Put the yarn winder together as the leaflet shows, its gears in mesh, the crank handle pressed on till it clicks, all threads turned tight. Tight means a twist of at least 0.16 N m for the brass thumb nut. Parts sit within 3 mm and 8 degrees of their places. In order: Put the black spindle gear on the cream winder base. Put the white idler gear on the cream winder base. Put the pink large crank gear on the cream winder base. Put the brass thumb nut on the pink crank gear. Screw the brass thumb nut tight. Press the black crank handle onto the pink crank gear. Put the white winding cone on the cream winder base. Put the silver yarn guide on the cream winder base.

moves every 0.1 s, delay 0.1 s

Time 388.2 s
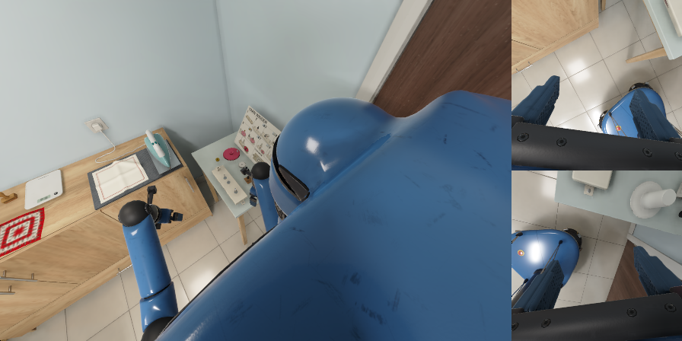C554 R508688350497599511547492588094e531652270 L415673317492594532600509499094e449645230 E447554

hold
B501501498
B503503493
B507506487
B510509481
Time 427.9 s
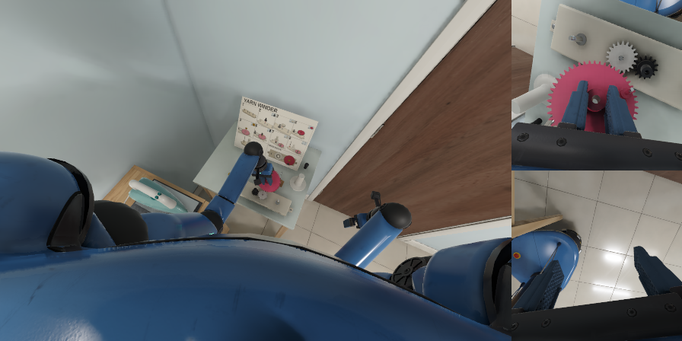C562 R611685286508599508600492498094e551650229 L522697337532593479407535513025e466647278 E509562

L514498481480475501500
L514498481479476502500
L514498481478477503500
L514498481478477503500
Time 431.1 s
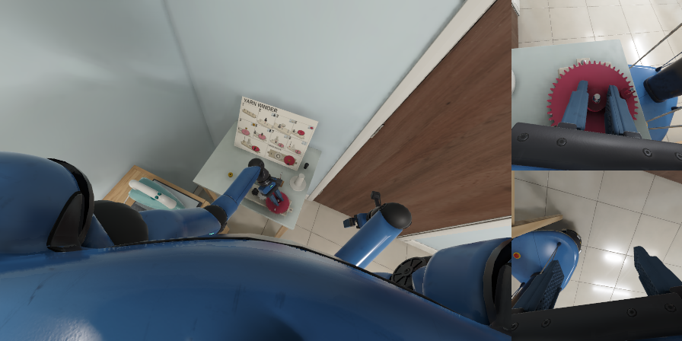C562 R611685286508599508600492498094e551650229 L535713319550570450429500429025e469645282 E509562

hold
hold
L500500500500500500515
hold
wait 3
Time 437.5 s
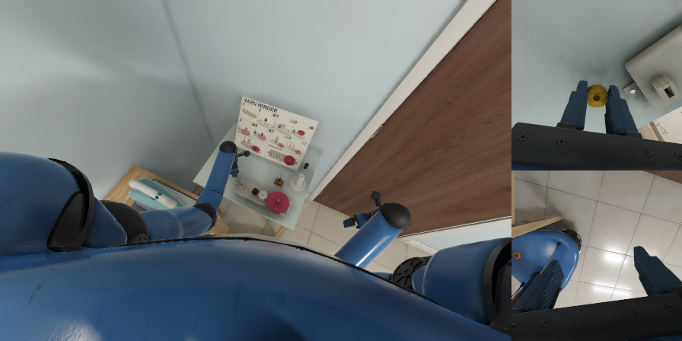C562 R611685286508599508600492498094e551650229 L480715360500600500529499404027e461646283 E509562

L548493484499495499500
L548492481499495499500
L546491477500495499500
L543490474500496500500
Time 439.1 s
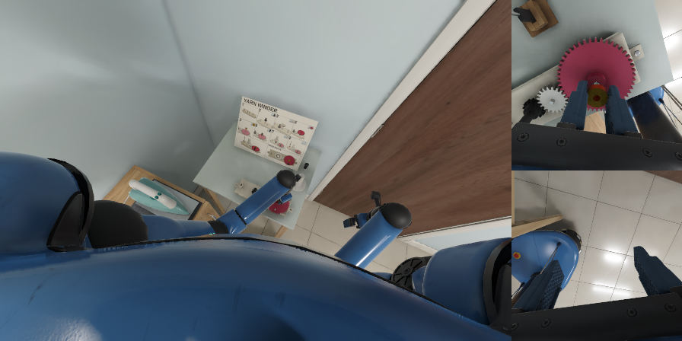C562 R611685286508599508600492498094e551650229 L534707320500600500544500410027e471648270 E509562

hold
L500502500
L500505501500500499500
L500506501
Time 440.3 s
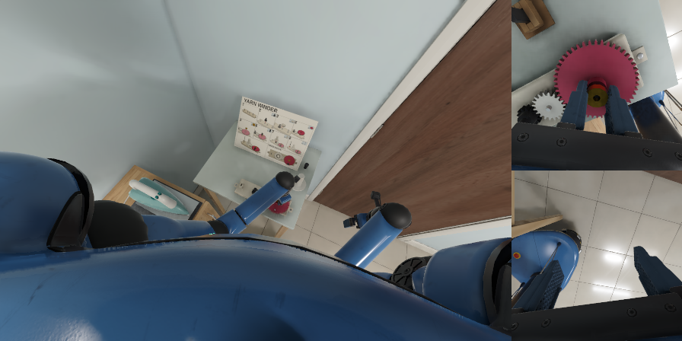C562 R611685286508599508600492498094e551650230 L534711321501600500531499405027e471648270 E509562

L500502500500553500500
L500502500500554500500
L500502500500555500500
L500502500500555500500
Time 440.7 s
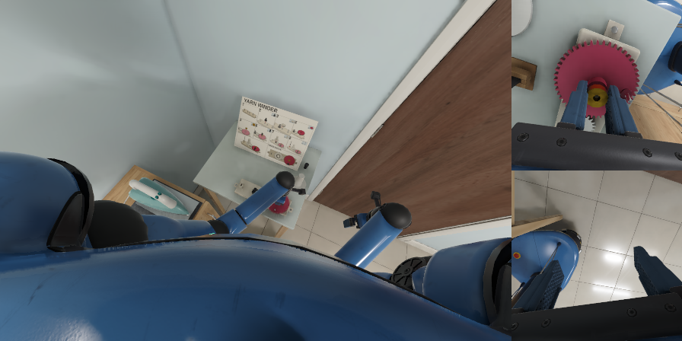C562 R611685286508599508600492498094e551650230 L534711321500600499443499418027e472648270 E509562

L500502500500554500500
L500502500500554500500
L500502500500555500500
L500502500500555500500
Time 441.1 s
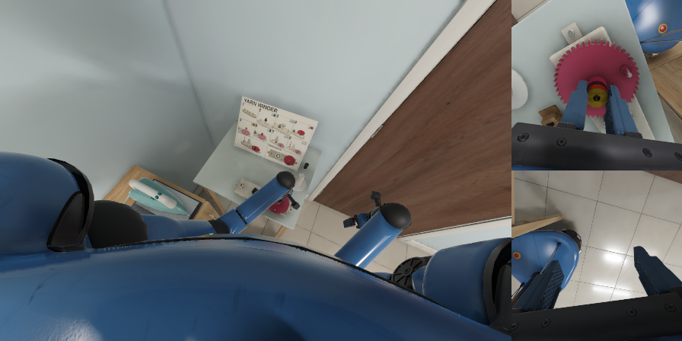C562 R611685286508599508600492498094e551650230 L534711320500600499403500476027e472648271 E509562

L500501500500554500500
L500501499500554500500
L500501499500555500500
L500501499500555500500
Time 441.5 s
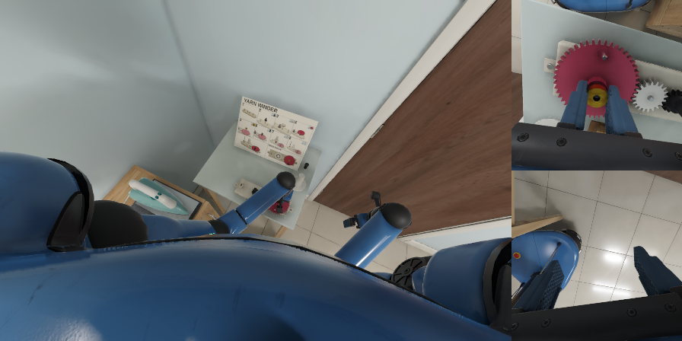C562 R611685286508599508600492498094e551650229 L534711320499600500423499564027e472648270 E509562

L500501499500554500500
L500501499500554500500
L500501499500554500500
L500501499500555500500
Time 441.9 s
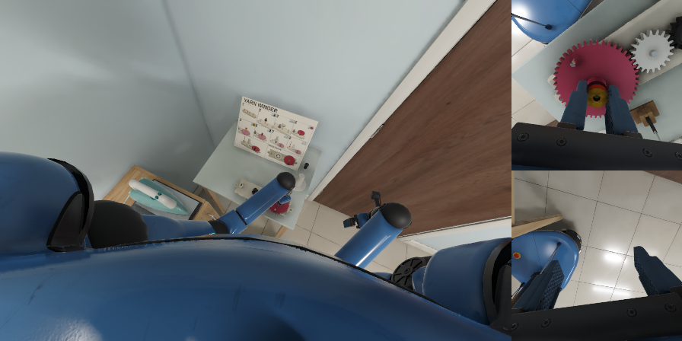C562 R611685286508599508600492498094e551650229 L533711320499600501484499599027e472648270 E509562

L500501499500555500500
L500501499500554500500
L500501499500554500500
L500501499500555500500
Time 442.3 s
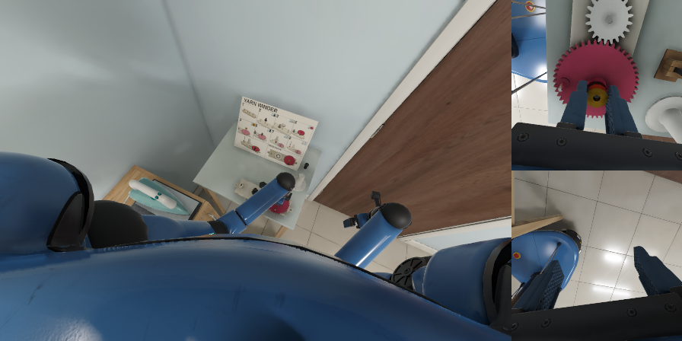C562 R611685286508599508600492498094e551650229 L533711320500600501562499578027e471648270 E509562

L500501499500555500500
L500501499500554500500
L500501499500554500500
L499501500500554501500
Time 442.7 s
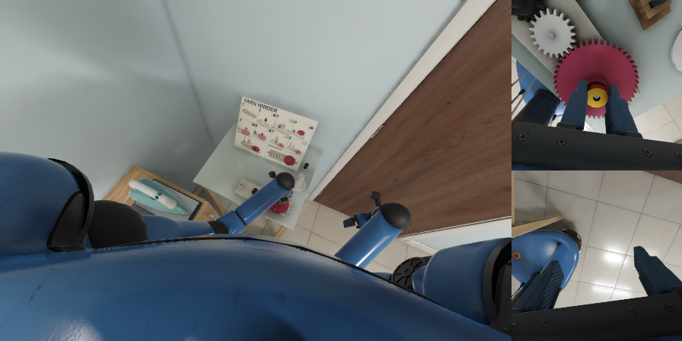C562 R611685286508599508600492498094e551650229 L534711320501600501600499497027e471648270 E509562

L500501500500555501500
L500501500500551500500
L499501500500531500500
L499501500500511500500
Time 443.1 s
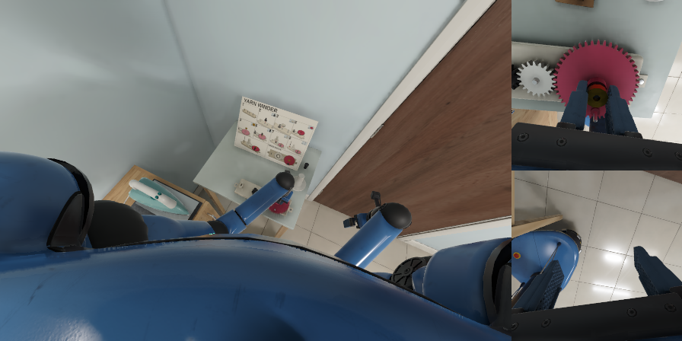C562 R611685286508599508600492498094e551650230 L534711321501600501582499443027e471648270 E509562

hold
hold
L499501500500500500510
L499501500500499501500
L499501500500493501500
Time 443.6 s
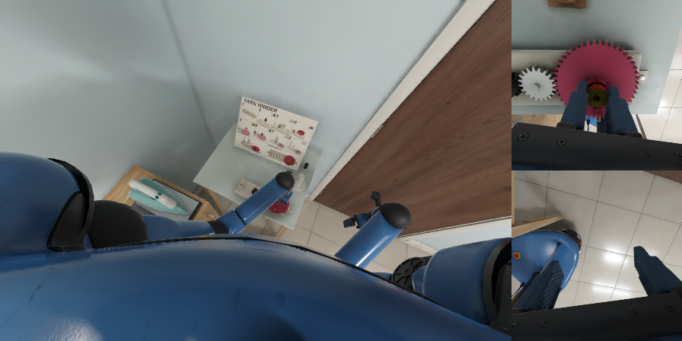C562 R611685286508599508600492498094e551650230 L534711321501600500582500443027e471648270 E509562

L499501500500485500500
L499501500500469500500
L500500500500454500500
L500499500500448500500
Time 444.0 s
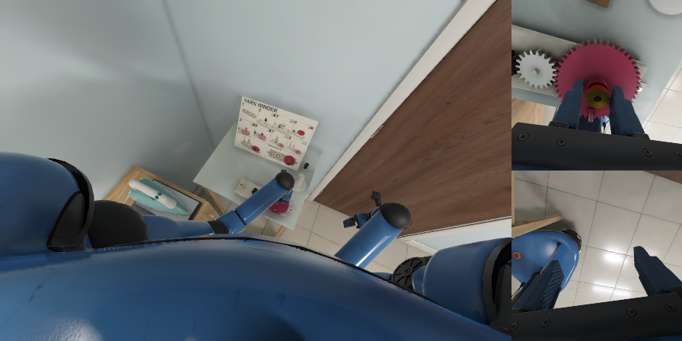C562 R611685286508599508600492498094e551650229 L533711320501600501600499494037e471648270 E509562

L500499500500446500500
L500499500500446500500
L500500500500446500500
L500500500500446500500
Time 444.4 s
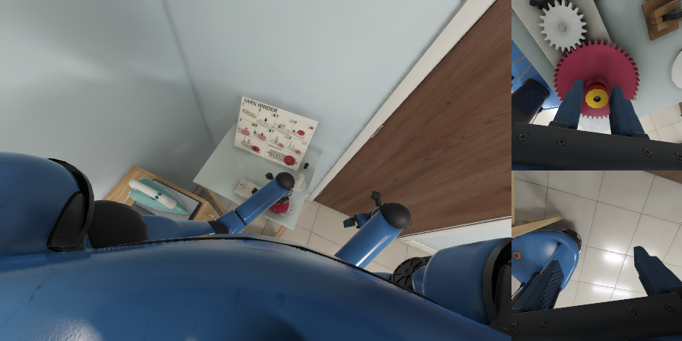C562 R611685286508599508600492498094e551650230 L533711321500600501571499570037e471648270 E509562

L500499499500447500500
L500499499500447500500
L500500500500446500500
L500500500499446500500
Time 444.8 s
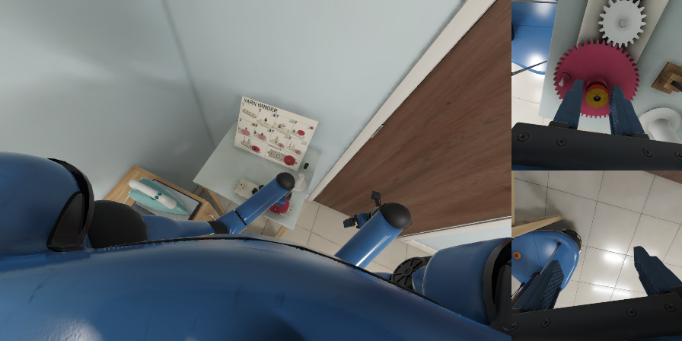C562 R611685286508599508600492498094e551650230 L533711320500600501507499600037e471648270 E509562

L500500500500447500500
L500500500500447500500
L500500500500446500500
L500499500500446500500
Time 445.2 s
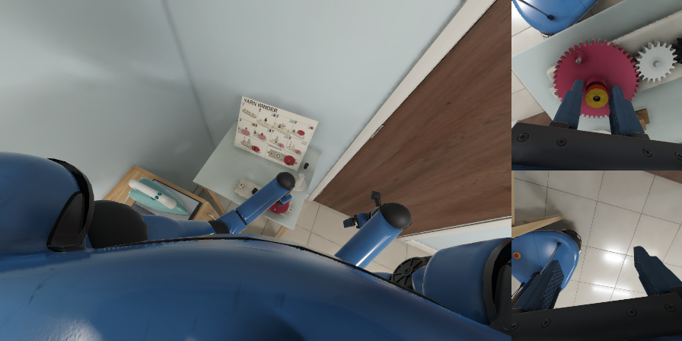C562 R611685286508599508600492498094e551650229 L533711320499600500424500565037e472648270 E509562

L500499500500447500500
L500500500500447500500
L500500500500446500500
L500500499500446500500
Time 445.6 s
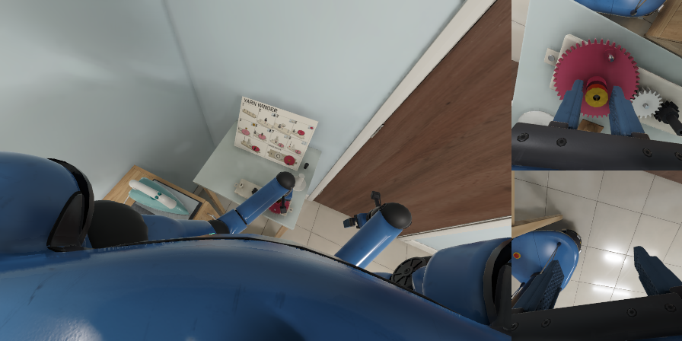C562 R611685286508599508600492498094e551650229 L533711320500600499401499489037e472648270 E509562

L500500499500446500500
L500500500501447500500
L500499500501447500500
L500499500500447500500
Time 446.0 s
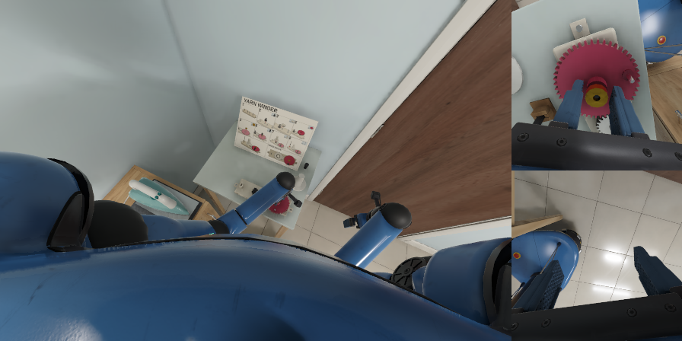C562 R611685286508599508600492498094e551650229 L533711320500600500441500420037e472648270 E509562

L500500500500446500500
L500500500500446500500
L500500500500450500500
L500499500501469500500
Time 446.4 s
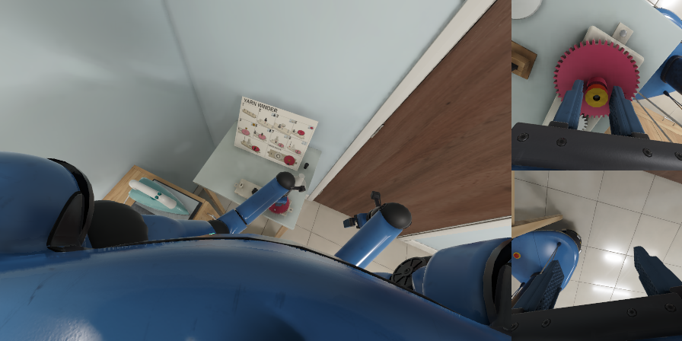C562 R611685286508599508600492498094e551650229 L533711320500600499507499400037e472648270 E509562

hold
L500500499500499500500
L500500500
L500500500500500500479
hold
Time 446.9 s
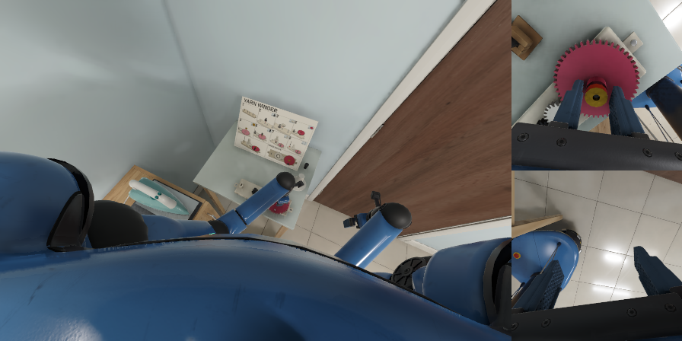C562 R611685286508599508600492498094e551650229 L533711320500600500516500401037e472648270 E509562

L500500500500502500500
L500499500500507500500
L500499500500515500500
L500500500500532500500
